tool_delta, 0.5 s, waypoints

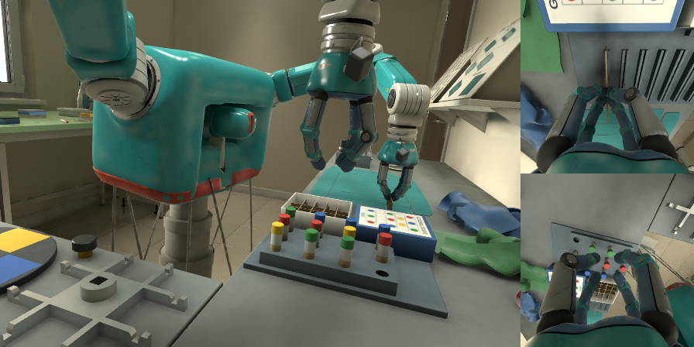R 97 64 406, 0 100 0, -65 0 76, 31, tips 0 -22 123, 22 0 123, 0 22 123, -22 0 123. L 316 185 711, 1 100 2, -90 1 -44, 0, tips 0 6 123, 8 0 122, 0 -7 123, -7 0 122. Base. Camera 250, 2 22 98, 100 -8 0

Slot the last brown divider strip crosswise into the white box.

R500500500500500500501t500500500i499500499m500500499r501500499 L492552453500500458499t500486492i482500489m500519488r518500487 B500500500
